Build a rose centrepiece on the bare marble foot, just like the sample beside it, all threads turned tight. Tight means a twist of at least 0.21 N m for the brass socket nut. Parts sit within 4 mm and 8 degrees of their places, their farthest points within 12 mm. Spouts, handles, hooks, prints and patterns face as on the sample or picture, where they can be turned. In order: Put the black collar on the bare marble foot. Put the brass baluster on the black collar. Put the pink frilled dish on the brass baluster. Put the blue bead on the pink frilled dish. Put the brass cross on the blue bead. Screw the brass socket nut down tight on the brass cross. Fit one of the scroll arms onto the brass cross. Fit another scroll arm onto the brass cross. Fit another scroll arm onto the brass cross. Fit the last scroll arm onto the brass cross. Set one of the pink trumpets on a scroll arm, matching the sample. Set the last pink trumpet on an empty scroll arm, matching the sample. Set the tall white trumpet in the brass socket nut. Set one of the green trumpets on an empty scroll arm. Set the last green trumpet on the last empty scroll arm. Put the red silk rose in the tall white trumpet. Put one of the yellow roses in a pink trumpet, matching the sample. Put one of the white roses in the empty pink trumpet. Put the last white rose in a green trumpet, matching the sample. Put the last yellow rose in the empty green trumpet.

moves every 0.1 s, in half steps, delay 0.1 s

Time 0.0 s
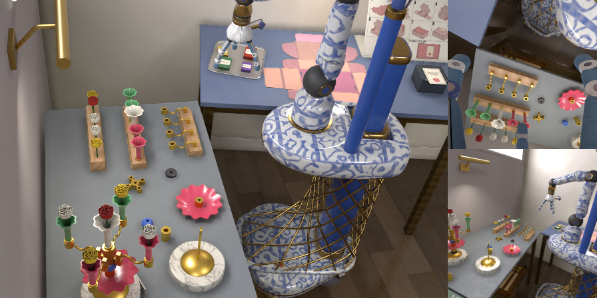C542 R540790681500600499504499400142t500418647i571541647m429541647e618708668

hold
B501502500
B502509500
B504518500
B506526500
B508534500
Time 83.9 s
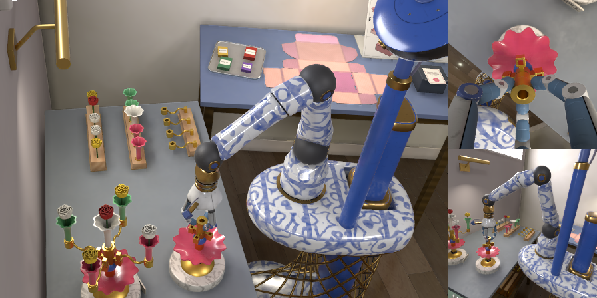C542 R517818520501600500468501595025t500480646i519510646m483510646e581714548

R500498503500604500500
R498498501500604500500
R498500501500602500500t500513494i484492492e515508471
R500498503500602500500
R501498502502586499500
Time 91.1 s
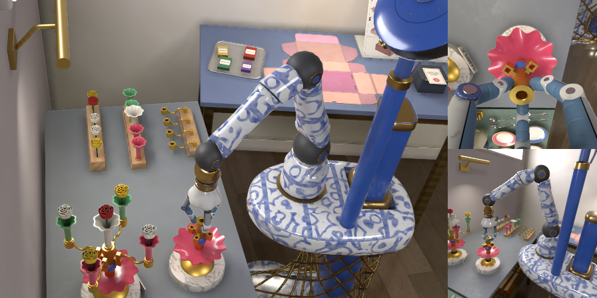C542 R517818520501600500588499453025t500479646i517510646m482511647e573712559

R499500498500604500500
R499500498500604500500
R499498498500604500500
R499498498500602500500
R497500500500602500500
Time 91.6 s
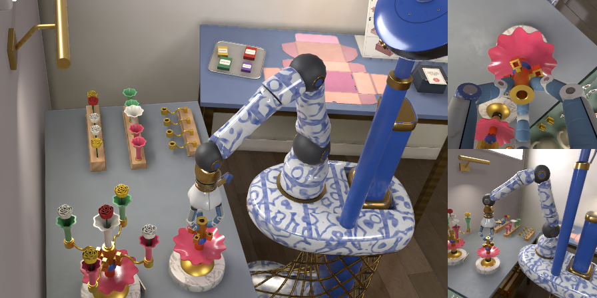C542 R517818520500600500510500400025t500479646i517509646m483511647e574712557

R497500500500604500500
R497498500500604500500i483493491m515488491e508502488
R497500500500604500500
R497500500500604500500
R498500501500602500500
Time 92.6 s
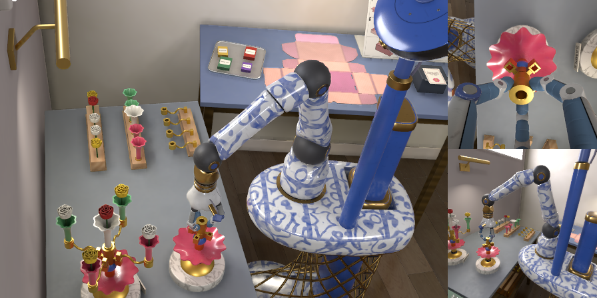C542 R516818520501600500405501530025t500478646i517509646m482510646e578713552

R500500503500604500500t500513494i484494492m515490492
R500500503500604500500
R500500503501602502500
R500500503500602500500
R501500502500604500500
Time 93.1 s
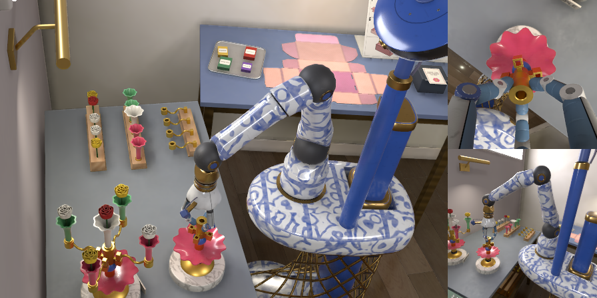C542 R516818520501600500472501596025t500478646i516509646m482510647e580714549

R501500502500604500500e515506477
R501500502500602500500
R501500502502604499500
R501500502502602499500
R501500502501586502500
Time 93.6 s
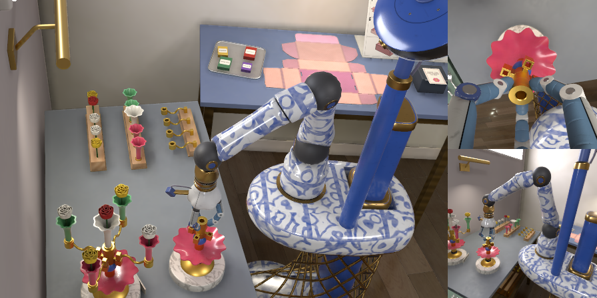C542 R516818520501600500570500571025t500479646i516510646m481510647e583716542

R501500502501566502500t500510496i489495495m512492494
R500500500500538500500t500503499i496498499m504497499
Rt500499500i501500500m499500500
Rt500498500i501501500m499500500
R500500500t500498500i502501500m499501500
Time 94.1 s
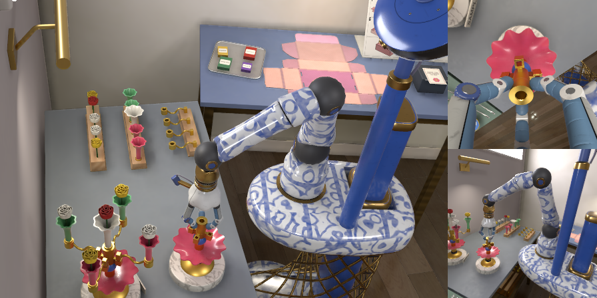C542 R516818520501600500585500553032t500475646i519511646m478512647e585717540

Rt500498500m498501500
Rt500497500i502501500
Rt500499500
Ri503502500m498501500
Ri503502500
Rt500499500
Ri502501500
hold
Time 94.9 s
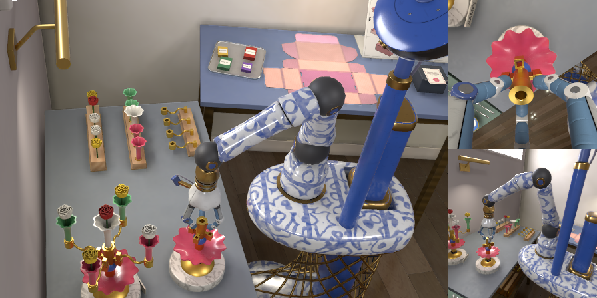C542 R516818520500600500585500553037t500473646i522513646m477513647e585717540

hold
R500500500500474500500
R500500500500444500500
R500498500500422500500
R500498500500406500500
R500498500500398500500
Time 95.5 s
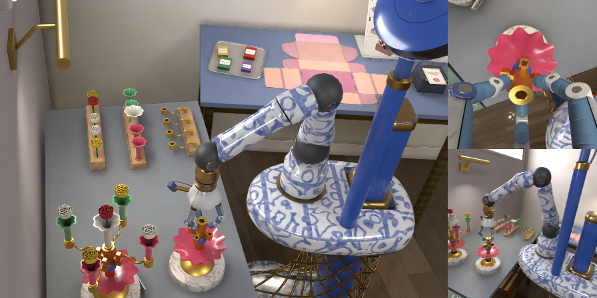C542 R516818520501600500544500590037t500473646i523513646m477513647e582715545

R498500501500396500500
R500500500500396500500
R500500500500398500500
R500500500500398500500
R500498500500396500500
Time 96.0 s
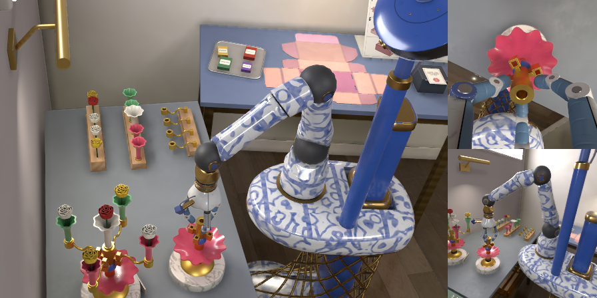C542 R516818520500600500458500591037t500473646i523513646m477513647e579713550

R500498500500396500500e495498510
R500500500499396498500
R500500500499396498500
R498500501500396500500
R498500501500396500500
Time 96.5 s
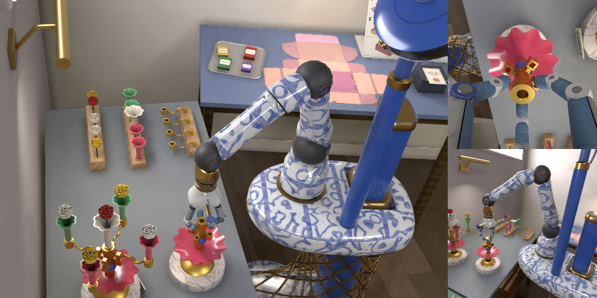C542 R516818520501600500401501515037t500473646i523513646m477513647e577713553

R500500500500396500500
R500498500500398500500
R500498500500398500500
R500500500500398500500
R500500500500396500500
